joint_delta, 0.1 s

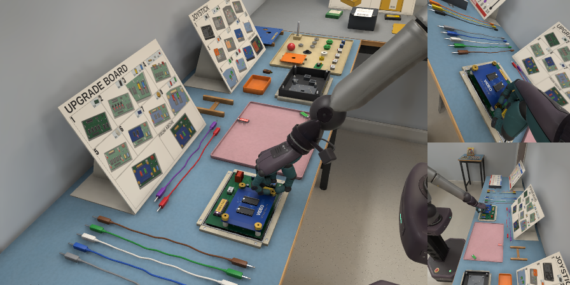R joints 8 12 25 127 26 8 -38, 446 141 31, -1 0 -100, 88 47 -1, 3, tips 18 34 105, 18 59 107, 6 45 63, -10 42 56, -22 42 51. Torso joints 596. Base. Camera 276 859 693, 33 -75 -57, -92 -39 -3

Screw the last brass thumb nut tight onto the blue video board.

R280484291509403484689497t501503499i501493496m500500500r500500500l500500500
